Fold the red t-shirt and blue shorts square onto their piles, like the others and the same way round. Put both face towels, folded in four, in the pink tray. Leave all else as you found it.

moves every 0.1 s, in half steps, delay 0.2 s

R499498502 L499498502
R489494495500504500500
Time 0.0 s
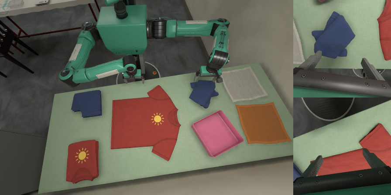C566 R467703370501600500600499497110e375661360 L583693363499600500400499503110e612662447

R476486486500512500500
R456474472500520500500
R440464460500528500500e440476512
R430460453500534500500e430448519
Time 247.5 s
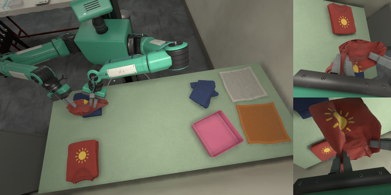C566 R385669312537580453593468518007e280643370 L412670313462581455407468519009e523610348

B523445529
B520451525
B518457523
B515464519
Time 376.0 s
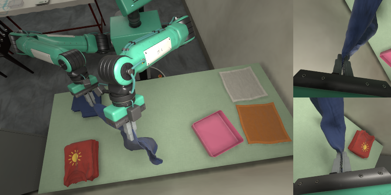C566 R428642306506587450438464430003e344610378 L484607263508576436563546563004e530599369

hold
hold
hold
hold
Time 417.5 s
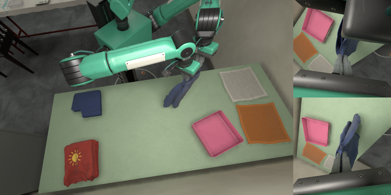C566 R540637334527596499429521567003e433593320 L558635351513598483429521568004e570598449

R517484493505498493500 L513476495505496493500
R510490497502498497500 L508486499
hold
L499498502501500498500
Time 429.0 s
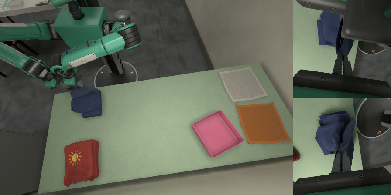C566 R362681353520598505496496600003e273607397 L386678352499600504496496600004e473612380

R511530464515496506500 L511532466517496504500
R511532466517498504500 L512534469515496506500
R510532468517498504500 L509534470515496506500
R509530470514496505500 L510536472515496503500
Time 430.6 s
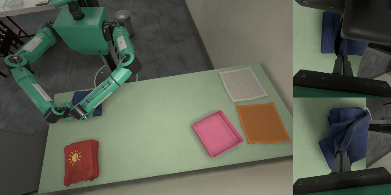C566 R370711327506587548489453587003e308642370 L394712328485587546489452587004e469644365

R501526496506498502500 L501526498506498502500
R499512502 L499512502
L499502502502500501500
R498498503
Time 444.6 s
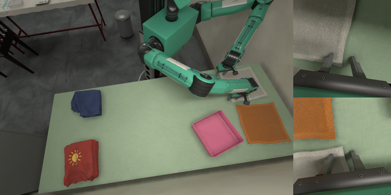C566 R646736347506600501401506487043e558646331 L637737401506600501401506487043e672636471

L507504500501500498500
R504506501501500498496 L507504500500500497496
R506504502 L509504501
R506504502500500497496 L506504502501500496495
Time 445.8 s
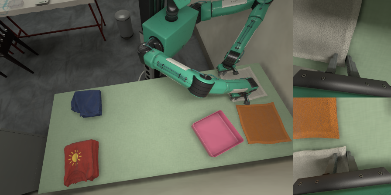C566 R648736348511599501402511487021e558646330 L639737401511599501402511487021e672635470

R509504501501500491500 L510506502501500491500
R506504502501500488496 L508504503502500490496
R507504500502500487500 L510504502502500487500
R504504501502500490493 L508504503501500488493
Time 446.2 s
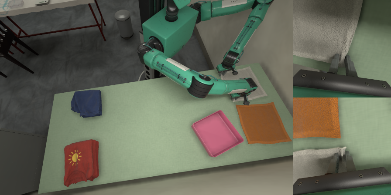C566 R649736348516599502402516487014e557646329 L640737401515599502402516487014e671634469

R504504501500500493493 L508504503500500493493
R503504502500500497500 L503504502500500497495
hold
hold
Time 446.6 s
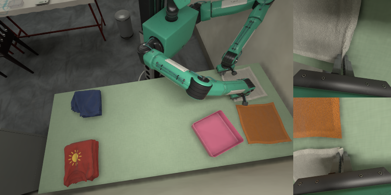C566 R650736348521598503403521487007e554646328 L641737402521598503403521487007e670633466

L502502501
R503502502
L502504501
R502502501
hold
R502504501
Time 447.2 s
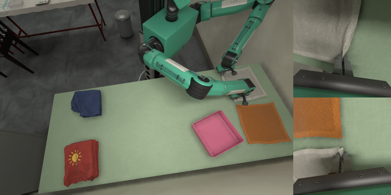C566 R650736348521598503403521487007e555646328 L641737402521598502403521487004e670633466

L502502501
hold
L502504501
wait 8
L502502501
hold
R500502500 L502504501
hold
R502504501
hold
hold
hold
hold
hold
hold
L502502501
hold
L502504501
R500502500
hold
R502504501
hold
hold
hold
hold
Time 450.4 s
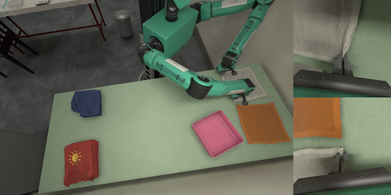C566 R650736348521598503403521487007e555646328 L641737402521598502403521487004e670633466

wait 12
R500500500 L499500502
R497492500 L497490500e505512506
R493478500 L493476500e508518513
R480460501500502497500 L480458501501500498500e503500507
R466446500501502496495 L467446501502500497500
R455444498500500493500 L455444498502502494500
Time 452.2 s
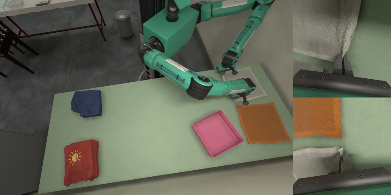C566 R650734348521598503403521487007e554645327 L641734402521598503403521487004e671635468

R451452497 L451452497
R448458498501500498500 L448460498501500496500
R445460498501500498500 L444462500
R439464496 L440466499
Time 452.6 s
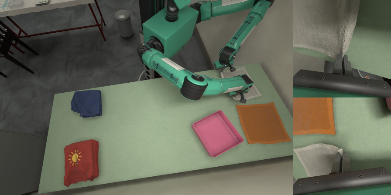C566 R640723347525597503404525487004e545636323 L632723401524597503404524488004e669629466

R436470497501500498500 L436468497e475474463
R435476499 L433476497
R436484497 L436484497
R435490496499500504500 L436490497500500503500
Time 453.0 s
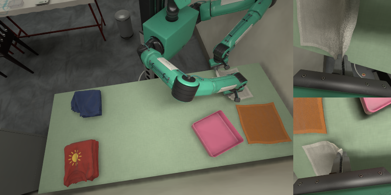C566 R628716347526596503404526487004e533629318 L619716400525597503404526487004e664624459

R433494495498500506500 L433494497501500506500
R433494495500500507500 L432494496500500507500
R431494493500500507500 L432496496498500506500
R430496492500500507500e452488491 L431496493498500506500
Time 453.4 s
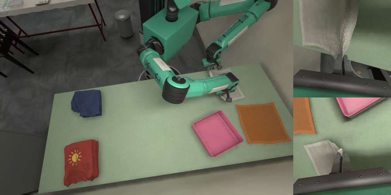C566 R615715346524597503404524487004e522625315 L606715399523597504404523487004e659621450

R431498493498500506500 L431498493500500507500
R445498495498500506500 L443498494e476502461
R461498497 L461500497499500504500e481498475
R480498498 L478500500
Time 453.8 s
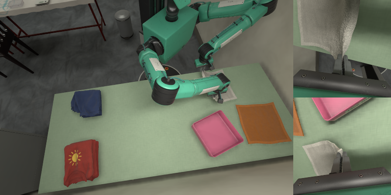C566 R600714344520598502403520487004e511623313 L592714397519598503403519487004e653621440

hold
hold
hold
L500498503
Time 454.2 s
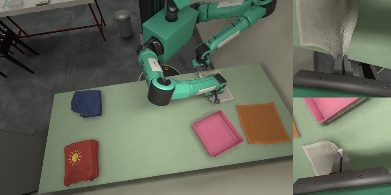C566 R597714343518598502403518487004e507622312 L588714397518598503402518487004e650620436

hold
R500498503 L502498504
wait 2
R500498503 L499500504
hold
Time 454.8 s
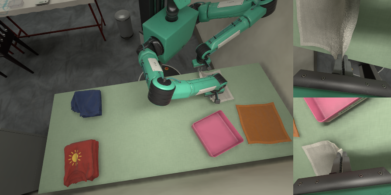C566 R597714343518598502403518487004e507622312 L588714397518598503402518487004e651620437

hold
hold
R508496503499500504500 L506494502499500504500
R518492505499500509500 L515490503500500507500
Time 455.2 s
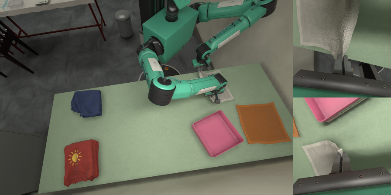C566 R597714344518598502403518487004e507622313 L588714397518598503402518487004e651620437

R530488509496498512500 L526488508498500510500
R536486511497498515500 L532486510498498513500
R541486511497498515500 L535486510497498515500
R542490510497498515500 L536490508499498516500
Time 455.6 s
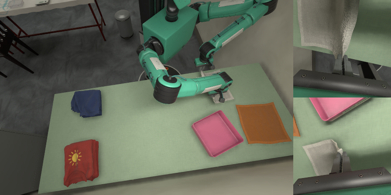C566 R602712344512599501402512486004e513621314 L592712398512599502402512487004e655622442

R542494510499498516500 L538496509499498516500
R542498510499498516500 L538498509497498515500
R542500510497498515500 L538500509496498517500
R541500511496498517500 L538500509497498518500
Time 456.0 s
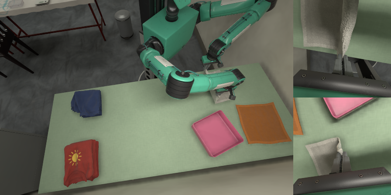C566 R610711346500600500401500485004e526621319 L600711400501600501401501485004e664626455

R541500511496498517500 L538500509499498516500
R541504511496498517500 L536502508499498516500e521528557
R539506508497498515500 L533506509497498515500
R538508509497500515500 L533508509496498517500
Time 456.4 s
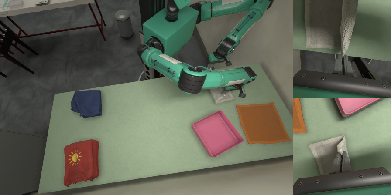C566 R620711349488599498402488484004e540624325 L608711401489599498402489484004e671633469

R538512509497500515500 L533512509497498515500
R538518509496498517500 L533516509499498516500
R536522508496498517500 L531522507499500516500
R534524507497498515500 L531524507496500517500
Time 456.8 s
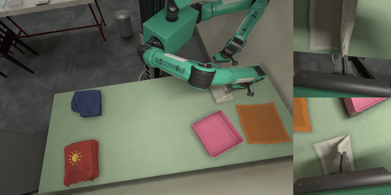C566 R628714351477597496404477483004e553629332 L615714403478597496404477483004e675640481

R531524507497498515500 L530524506497498515500
R530524509497498515500 L527524507497498515500
R529526508496498512500 L525526506498500513500
R530528506496500512500 L527528507498498513500
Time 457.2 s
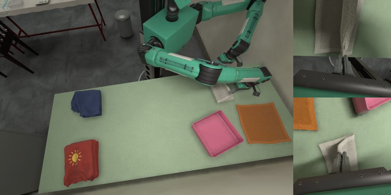C566 R636719352466594494408465483004e565637341 L623719405467594494408466483004e677648490

R528530505496500512500 L524530504498498513500e502526521
R524532507496498512500 L524532504496498512500
R518526505498498510500e533566547 L517526504498500510500
R512520504e525556534 L512518504
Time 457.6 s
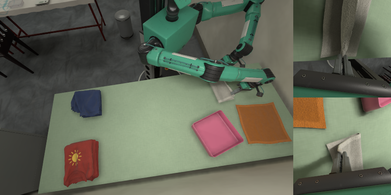C566 R643726354457590492412457483004e575648352 L628726406458590492412457483004e678654496

R504510501499500504500e513540524 L504508501499500504500
Re507520515
hold
hold
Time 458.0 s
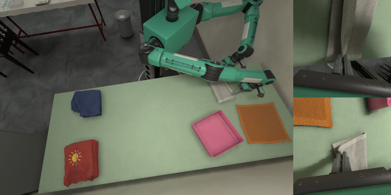C566 R645729354453588491414452483004e580658358 L631729407453588491414453483004e678658498

R496498499
hold
hold
R491498499 L495498497
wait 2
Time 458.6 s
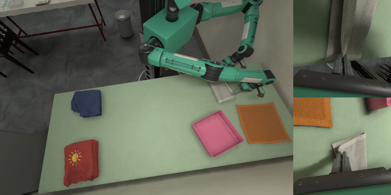C566 R645730354453588491414452483004e580658358 L631729407453588491414453483004e678658498

hold
hold
hold
R497502500 L502502501
R500506500500500503500 L506506502499500502500
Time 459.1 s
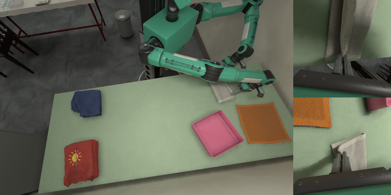C566 R645730354453588491414452483004e579657357 L631729406453588491414453483004e678658498

R503510500499500504500 L510510502498502506500
R503512500498502506500 L512512504498502506500
R501510498497502505500 L512512504499500504500
R497506500 L508508503499500504500
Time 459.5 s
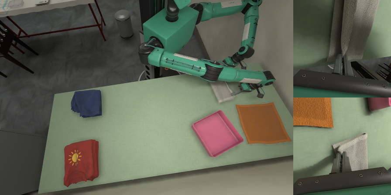C566 R645731354452587491415451483004e581660360 L633731407451587491415450484004e678659499

R497502500499500502500
L500500500
hold
hold
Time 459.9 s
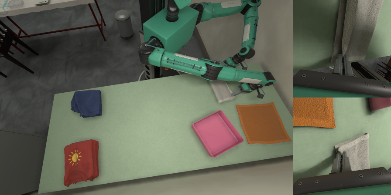C566 R646733354450586490416449484004e582664364 L634733407449586490416448484004e678661500

R494498501500500500515 L497498500500500500515
hold
hold
hold
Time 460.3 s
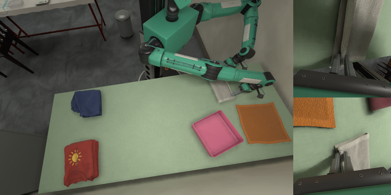C566 R646733354450586490416449484019e583664364 L634733407449586490416448484019e678661500

L498498499
hold
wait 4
R500492500501500496500 L502492501501500496500
R506484502503500492500 L509486501500500493500
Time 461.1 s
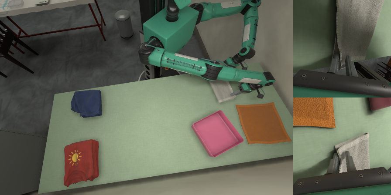C566 R646733354449586490416448484019e583664364 L635733407449586490416448484019e678661500

R510476502504500488500 L513476502501500488500
R510472502504500483503 L512472504503500485503
R509470501503500482500 L509470501504500483500e499468492
R506470499503500482500 L504470501504500481500
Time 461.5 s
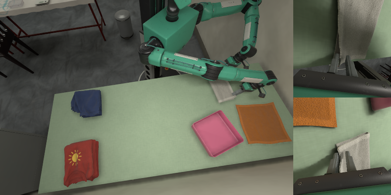C566 R648730354455589492413454483020e582662362 L637730407455589491413454484019e678659500

R503470502504500481500 L504470501504500481500
R502468501504500481504 L504470501504500481504
R502468501504500481500 L504470501504500481500
R502470501504500483500 L503472502504500481500
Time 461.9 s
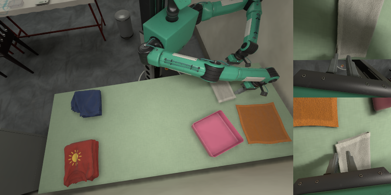C566 R650724354467594494407467483026e577653355 L639724407467594493408466483026e677653499

R502476501505500486500 L502476501503500485500
R502482501502500490500 L502482501501500488500
R500490500 L499490502502500494500
hold
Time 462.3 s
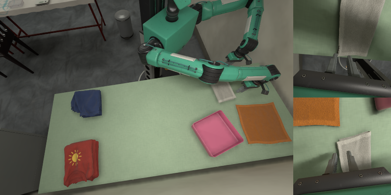C566 R651719354478598496404478482026e572646348 L640719408478597496404478482026e676648497

R497498500
L498498499
R496498499501500498503 L498498499500500500503
R492496497501494498500 L498494499
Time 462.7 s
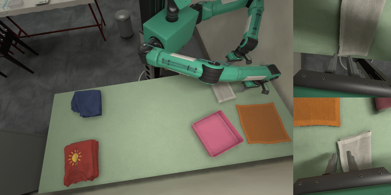C566 R651718355479598496404479482026e571645347 L640718408480598496404480482026e676646497

R488496496502484497503 L500490500500502497503
R482496495503474495500 L502486501501502496500
R477496491505468493500 L502484501501502496500
R478496490506466492500 L502482501501502496500
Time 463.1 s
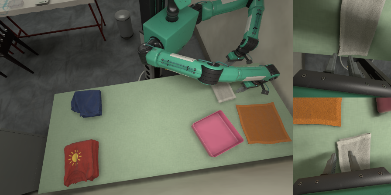C566 R650718354481598496405481474032e570644346 L640717408481598496403481483030e676646497

R477496491506464492505e475486470 L503482502502502494503
R479496492506464492500 L503482502500502493500
R481496492506464492503 L503482502499502494500
R481498492505464493500 L503482502501502496500
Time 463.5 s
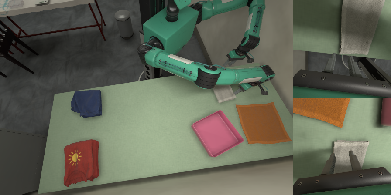C566 R646717352488599496414487451037e564640339 L641714408484599497403484484033e676644497

R481496492505464493503 L504482501501502496504
R483498493506466492500 L502482501502502494500
R485498494506466492503 L502482504502502494500
R486498495506466492500 L503482502501504496500
